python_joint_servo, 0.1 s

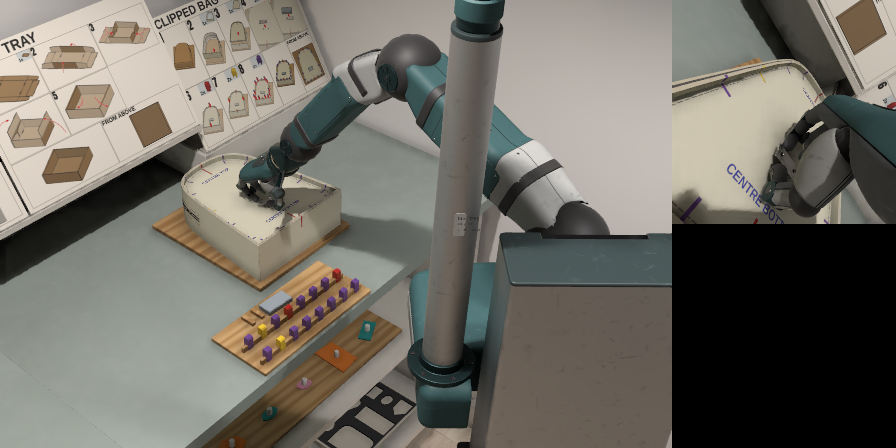R joints -41 60 80 1 -19, 576 453 886, 17 -11 -98, 56 83 1, 10, tips 17 29 106, 18 64 107, 6 45 65. Torso joints 717. Base. Camera -928 318 1979, 80 0 -60, 0 -100 1
arm.servo_j([-0.715, 1.042, 1.401, 0.020, -0.329])
arm.gripper.move(0.010)
arm.move_thumb(0.017, 0.029, 0.106)
arm.move_index(0.018, 0.064, 0.107)
arm.move_middle(0.006, 0.045, 0.065)
torso.move(0.717)
base.move(0.000, 0.000, 0.000)

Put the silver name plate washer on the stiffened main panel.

arm.servo_j([-0.723, 1.041, 1.401, 0.020, -0.315])
arm.gripper.move(0.011)
arm.move_thumb(0.017, 0.028, 0.106)
arm.move_index(0.018, 0.063, 0.107)
arm.move_middle(0.006, 0.045, 0.066)
